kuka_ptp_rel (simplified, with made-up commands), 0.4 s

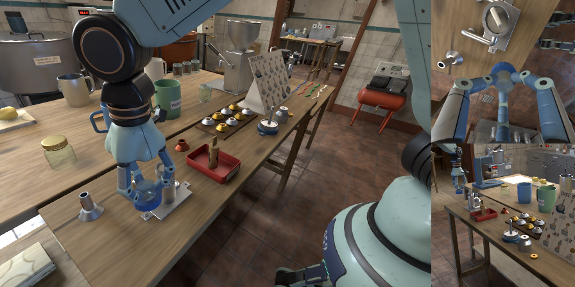R joints -14 24 94 -2 55 -139, 493 128 157, -1 1 -100, -90 44 1, 28, tips 0 -19 146, 21 12 146, -19 11 146. Torso joints 288. Base. Camera 287 354 457, 23 -79 -56, -95 -32 6

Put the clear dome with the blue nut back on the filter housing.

PTP_REL {A1 7.35, A2 -3.30, A3 -4.19, A4 0.69, A5 7.32, A6 -18.27}
GRIP(13.0)
SET_thumb({thumb_x 0.0, thumb_y 0.1, thumb_z 0.9})
